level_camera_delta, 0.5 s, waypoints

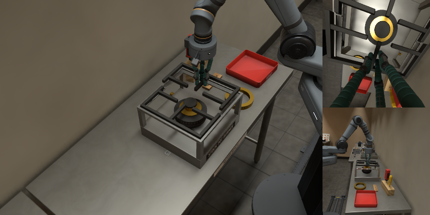R 100 877 982, -1 100 0, -93 -1 -36, 20. Base. Camera 1087, -5 72 69, 100 7 0

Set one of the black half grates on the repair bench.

R403466348500500501488 B500500500
